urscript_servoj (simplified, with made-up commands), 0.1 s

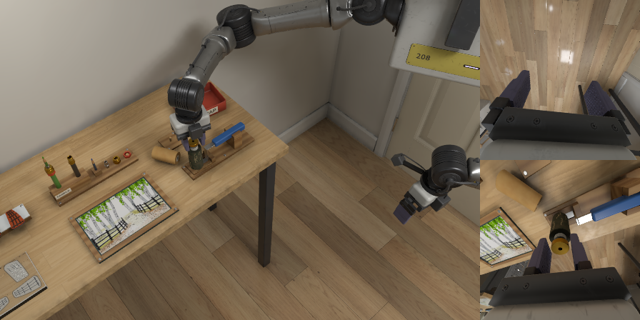R joints 32 72 -28 87 75 -95 -43, 458 -590 125, 0 0 -100, -74 68 0, 35. L joints 66 24 -77 110 69 -90 137, 445 14 104, 3 -16 -99, -82 56 -11, 94. Torso joints 394. Base. Camera 1200 -133 1108, -58 -25 -78, -37 93 -2
right: servoj([0.5637, 1.2643, -0.4833, 1.5120, 1.3020, -1.6555, -0.7431])
right: rq_move(159)
left: servoj([1.1452, 0.4143, -1.3491, 1.9193, 1.2120, -1.5763, 2.3957])
left: rq_move(0)
set_torso([0.394])
set_base([0.000, 0.000, 0.0000])

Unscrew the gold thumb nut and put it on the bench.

right: servoj([0.5454, 1.2507, -0.4480, 1.5101, 1.2867, -1.6734, -0.2673])
set_base([0.000, 0.000, -0.0003])
